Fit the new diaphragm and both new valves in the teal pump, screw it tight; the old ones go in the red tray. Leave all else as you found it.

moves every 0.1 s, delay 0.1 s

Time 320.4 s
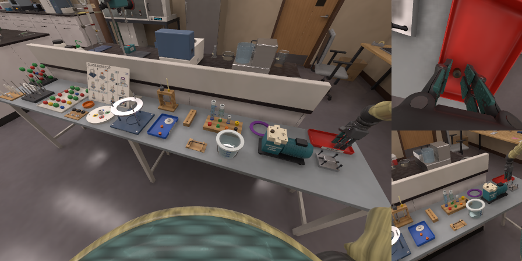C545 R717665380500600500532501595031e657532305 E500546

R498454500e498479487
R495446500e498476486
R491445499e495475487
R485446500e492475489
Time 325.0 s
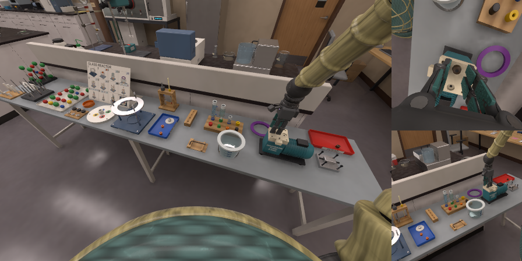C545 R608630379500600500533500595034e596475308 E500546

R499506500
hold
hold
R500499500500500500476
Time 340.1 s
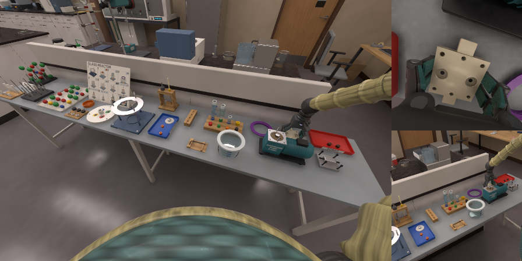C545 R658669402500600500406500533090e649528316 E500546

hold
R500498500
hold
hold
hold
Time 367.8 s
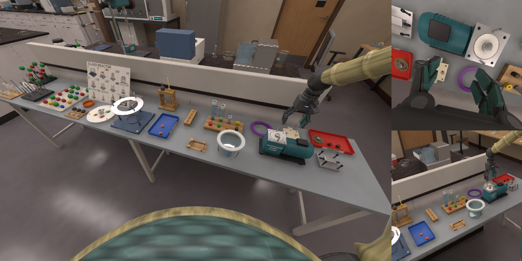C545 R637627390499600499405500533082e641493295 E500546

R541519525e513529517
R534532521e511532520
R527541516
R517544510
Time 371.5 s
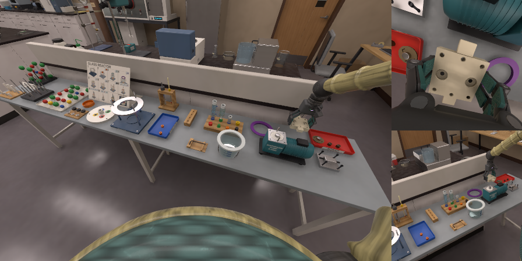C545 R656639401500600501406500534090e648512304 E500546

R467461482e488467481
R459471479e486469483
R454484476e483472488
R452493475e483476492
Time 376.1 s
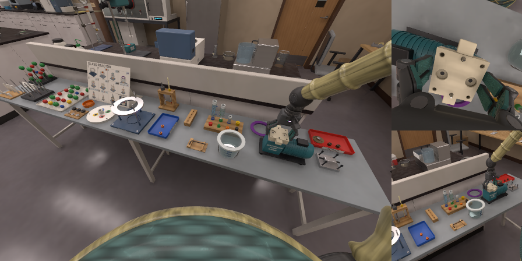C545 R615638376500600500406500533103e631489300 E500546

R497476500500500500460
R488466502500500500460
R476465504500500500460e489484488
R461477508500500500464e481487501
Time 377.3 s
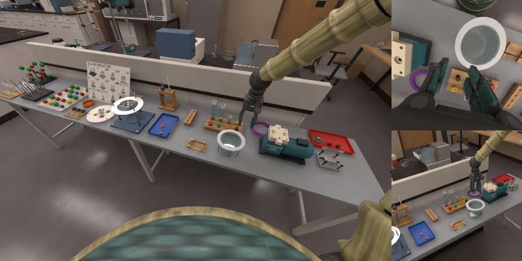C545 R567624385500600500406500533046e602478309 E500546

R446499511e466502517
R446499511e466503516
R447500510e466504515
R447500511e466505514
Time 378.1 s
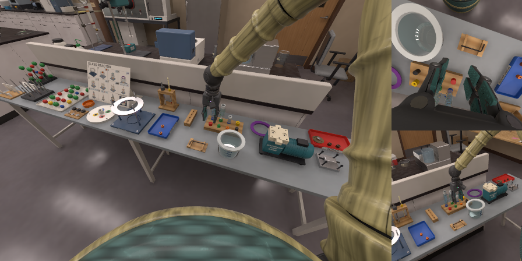C545 R521624395501600500405501533046e570481323 E500546

R447500510
R447500511
R446500511e467513510
R446500510
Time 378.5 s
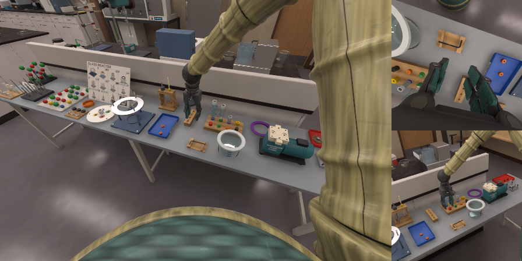C545 R497624399500600500405500532046e554485327 E500546

R447500510
R447501511
R446502511e466520509
R448508510
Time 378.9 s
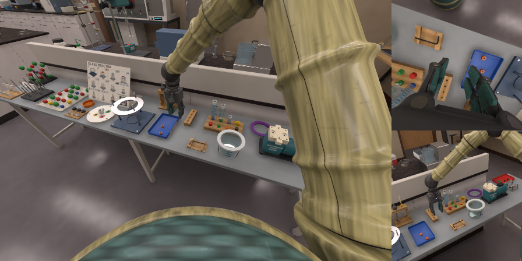C545 R474624404500600500405500533046e538492331 E500546

R451516510
R456527509
R463536507e478538518
R475543505e490539521
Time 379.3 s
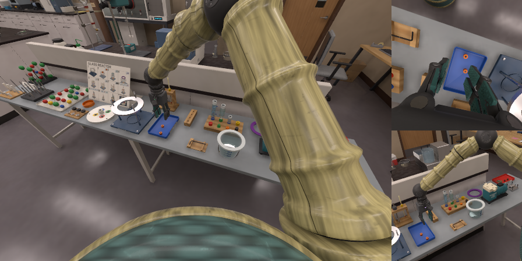C545 R454632408501600500405501532046e523504336 E500546

R486545504501499501500e498538521
R494539502e503532518
R498532500e502524513
R500522501
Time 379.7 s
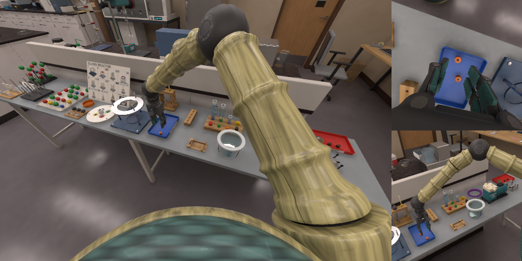C545 R447650409500600500405500532046e520520344 E500546

R501515500500500500500
R501507500
hold
hold
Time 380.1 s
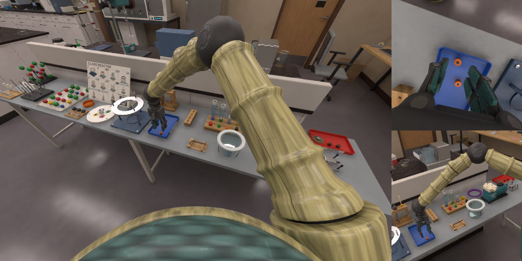C545 R447656409500600500405500532046e520525346 E500546

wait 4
R501501500
hold
hold
hold
R500507500500500500480
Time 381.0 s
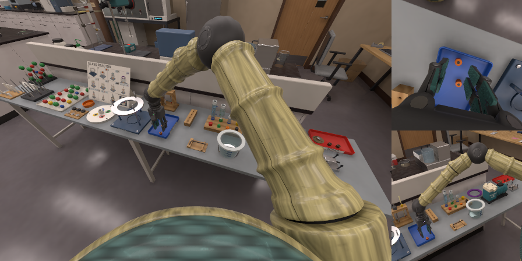C545 R448656409500600500405500532046e520525346 E500546

R501514500
R501517500
R500514500
R500511499e502509504
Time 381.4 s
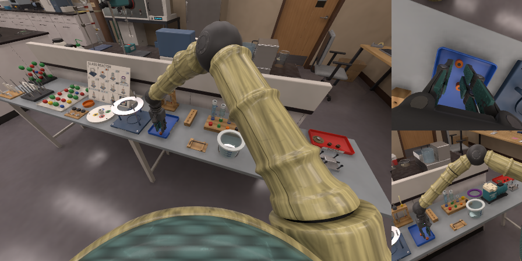C545 R448661410500600500405500532026e519528347 E500546

R500509500e505509505
R500505500e504505503
hold
hold
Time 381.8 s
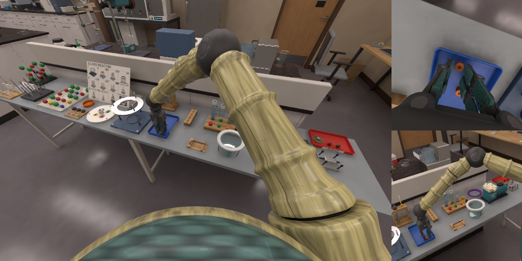C545 R448665409500600500405500532026e520532349 E500546

R500500500500500500487
hold
hold
hold
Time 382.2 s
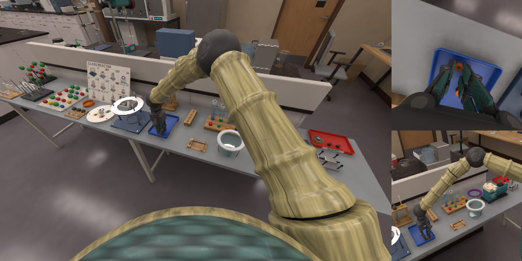C545 R448665409500600500405500532018e520532349 E500546

hold
R500500500500501500493
R500500500500501500504
hold
hold
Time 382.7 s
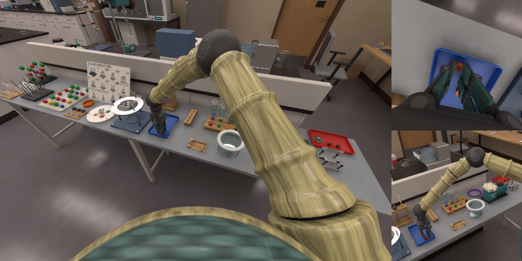C545 R448665409500600500405500532018e520532349 E500546

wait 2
R500487500
R500473500500499500500
R500458500500495500500
R502450499500490500500e516472493
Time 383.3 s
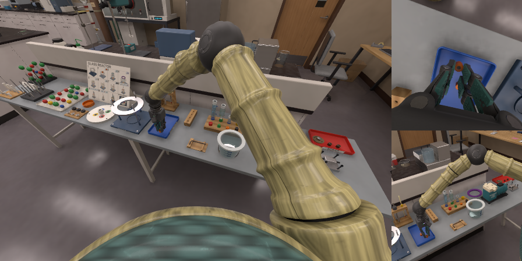C545 R448657409500600500405500531018e521528348 E500546

R506445499500488500500e522470493
R511445498500487500500e526469492
R521450495499485500500
R531456493499484500500
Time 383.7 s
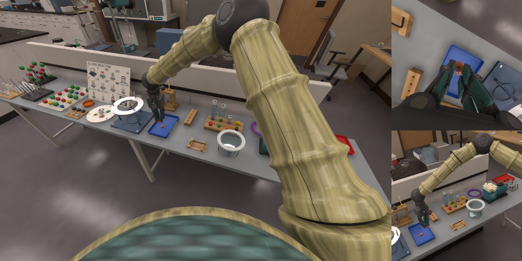C545 R452634409500600501401499513018e529514344 E500546

R541467491499485500500
R550476490499485499500e549477493
R554487489499486499500e551483494
R555495489499487500500e550487493
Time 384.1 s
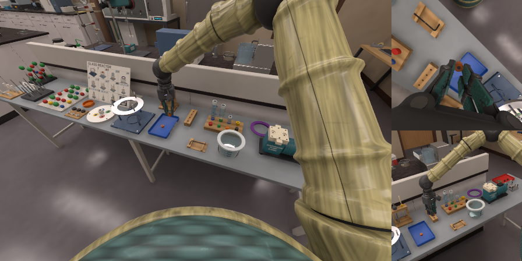C545 R470621405500600501401500490018e548502340 E500546

R555499489499488500500e549490493
R556500489500488499500e549492492
R556500488500488499500e549493490
R555501488499488499500e549495489
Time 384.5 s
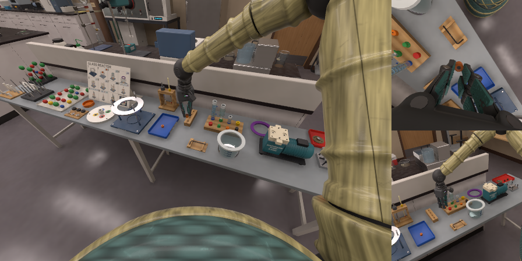C545 R494620400500600501404500471018e570497337 E500546

R555500489499489500500e549497487
R555500489500489500500e549498485
R555500488500488499500e549500484
R555499488500488499500e548501482
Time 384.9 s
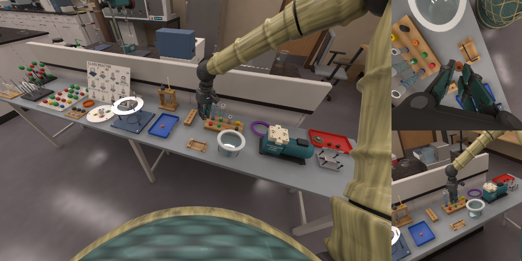C545 R518620395499600501411500455018e592495331 E500546

R555500489499489499500e547503481
R555500488499489499500e547505479
R554500489500488499500e546506477
R554500489500488500500e546507475
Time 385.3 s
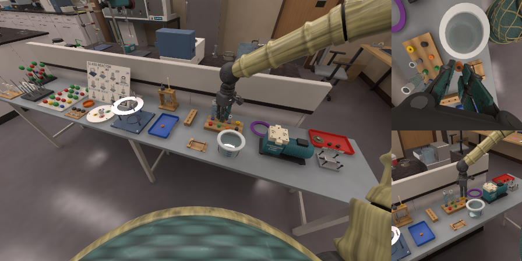C545 R542620390500600500420500440018e613496322 E500546

R555500488499488500500e546509474
R554500489499489499500e544511473
R555501488500489499500e543513470
R555500489500488499500e542514468
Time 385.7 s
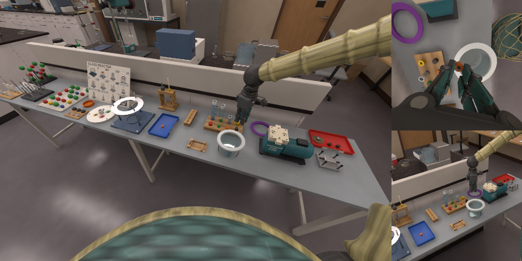C545 R566620385499600500432500427018e634500310 E500546

R555499488500488499500e541515467
R554499489500489499500e538516466
R554500489500489499500e536518465
R554500489499488499500e534520466
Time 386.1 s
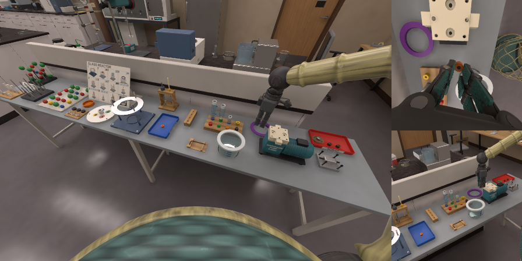C545 R590620380499600501446500416018e652507295 E500546

R553499490499489499500e531520466
R550500490500490499500e528520467
R540504492500490499500e522518474
R529507494500492499500e514515485
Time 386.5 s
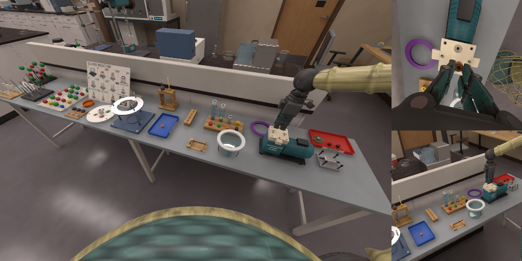C545 R614621376499600501462500407018e669519278 E500546

R516511497500495499500
R504510500
R500506500
R499502500
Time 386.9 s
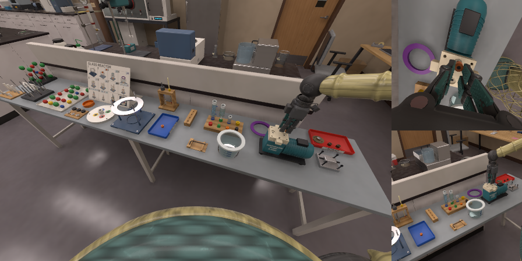C545 R618625375500600500467500406018e671522276 E500546

hold
hold
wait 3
R499499500
R498499500
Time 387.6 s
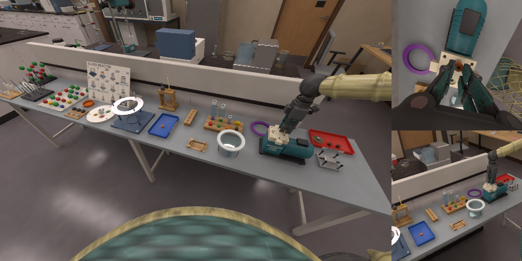C545 R618625375500600501466500406018e671522276 E500546

hold
hold
hold
R500505500
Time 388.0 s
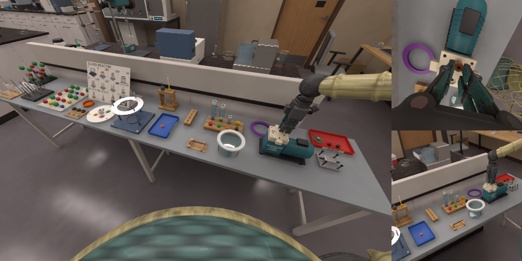C545 R618625375500600501466500406018e671521276 E500546

R499510501
R499511501
R499508501
R499507500
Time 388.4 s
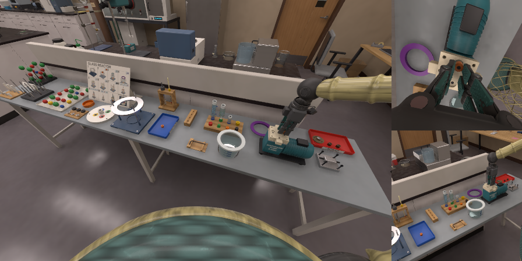C545 R618629375500600500466500406018e670522278 E500546

R499506500
R499504500
hold
hold
R500501500500500500510
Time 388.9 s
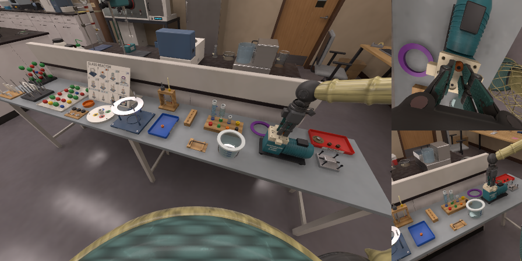C545 R618631375500600500466500406018e670522279 E500546

hold
hold
hold
hold
hold
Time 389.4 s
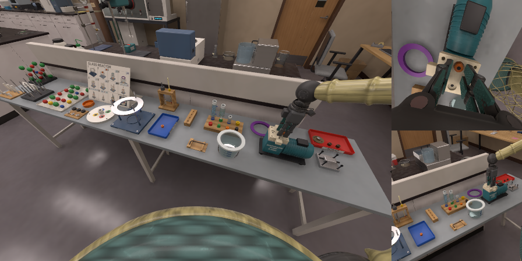C545 R618631375500600500466500406028e670522279 E500546

R499487500500500500518e501499496
R495476501e500495494
R478478505e489486509
R458488511e477480527
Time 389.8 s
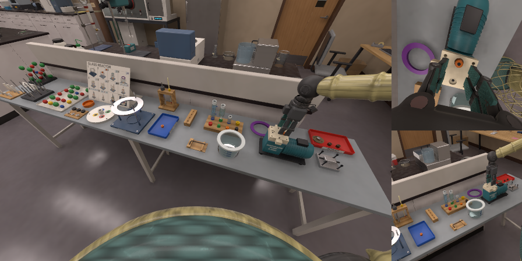C545 R616625376499600500466500406046e670522278 E500546

R447495515e471480537
R444499515e468483539
R445499514e466484539
R446500514e466487538
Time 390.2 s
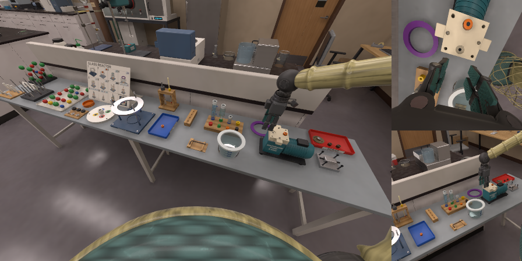C545 R595623382500600500466500406046e659513292 E500546

R445500516e465489537
R445500516e463491535
R445499515e462493534
R445499514e462494532
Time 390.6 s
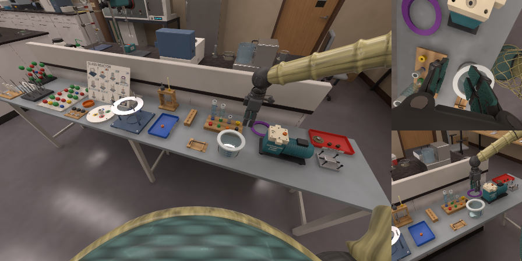C545 R571623388500600500466500406046e642507308 E500546

R446500515e461496531
R446500515e460497530
R445500515500499500500e459499529
R446499515e458500527
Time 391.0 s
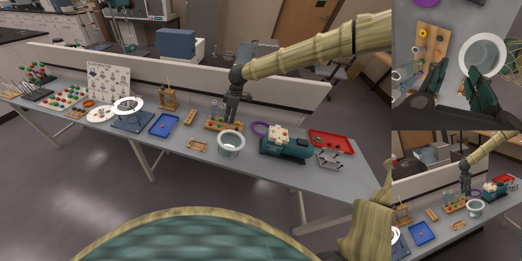C545 R544623396501600500467500406046e620505325 E500546

R446500515e458502525
R446500515e458502523
R446500515e458504522
R446500515e458506521
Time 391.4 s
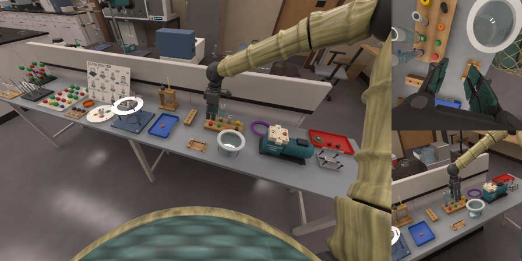C545 R521623402501600499467500406046e601506336 E500546

R446500515e457507519
R446500515e456508518
R446499515e456509516
R445500515e456512515
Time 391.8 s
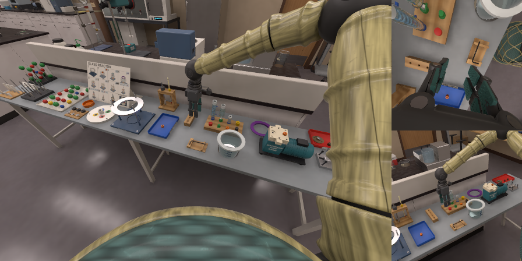C545 R500624408501600499467499406046e586509342 E500546

R446500515e456513513
R446500515e455515512
R446500515
R447502515
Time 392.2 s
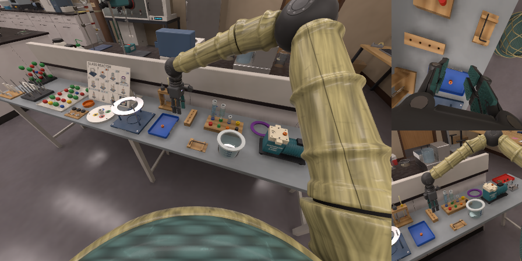C545 R474623415501600499467499406046e561516349 E500546

R448507514
R450515514e456529509
R455526513
R462536511
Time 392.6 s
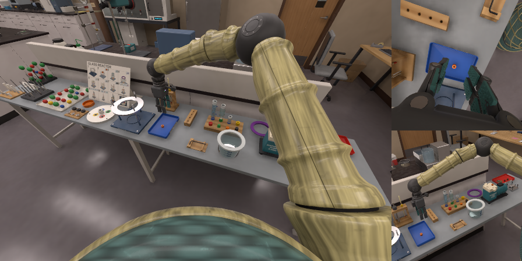C545 R454628421501600499467499406046e545525352 E500546

R473543508
R483546505
R493542503e490528505
R499534501e497522505
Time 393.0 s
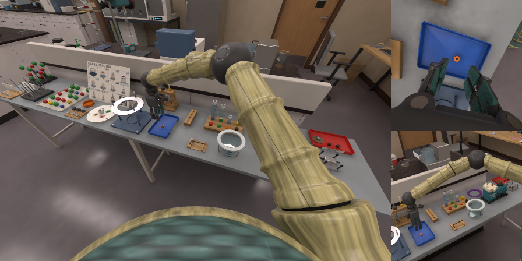C545 R443646423501600499467499406046e531540355 E500546

R501524500
R500515500
R500507500
hold
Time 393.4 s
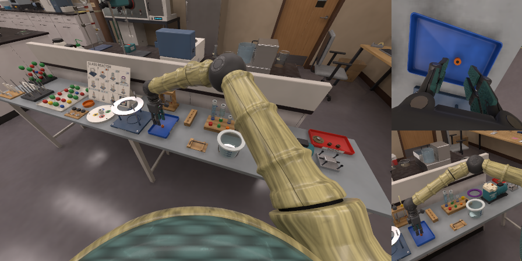C545 R443656424500600499467499406046e529547356 E500546

R501500500
hold
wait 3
R501500500
hold
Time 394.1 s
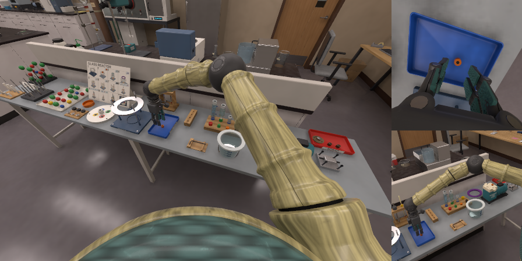C545 R443656424500600500467500406046e529548356 E500546

hold
hold
R500507500500500500480
R500515501
R500517501
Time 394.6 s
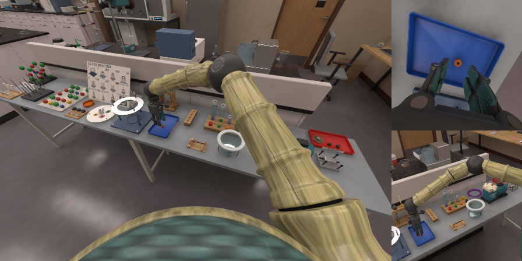C545 R444659424500600500467500406026e529550357 E500546

R500514500501499500500
R500511499
R500509499
R500505500
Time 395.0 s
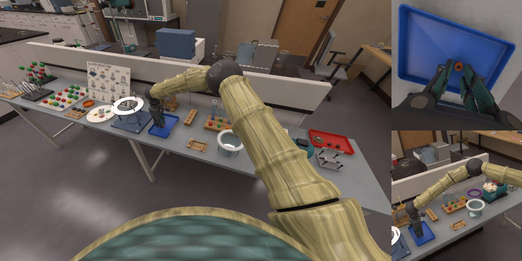C545 R444664424500600500468500405026e528552357 E500546

R500502500
R500500500500500500487
hold
hold
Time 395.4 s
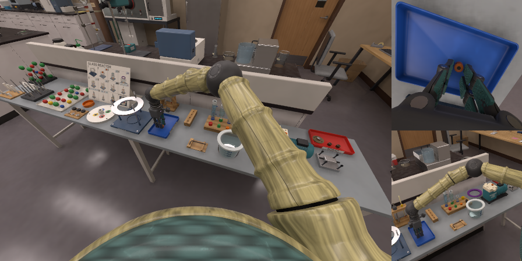C545 R444665424500600500468500405019e528553357 E500546

hold
hold
R500500500500500500494
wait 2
R500488499
R500474499
R500459500e509477497
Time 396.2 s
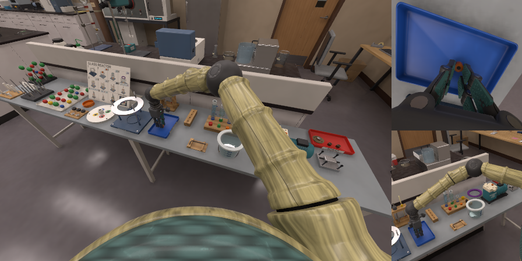C545 R444662424500600500468500405018e528549356 E500546

R501451500
R505447499
R510447497
R519450494e525466494
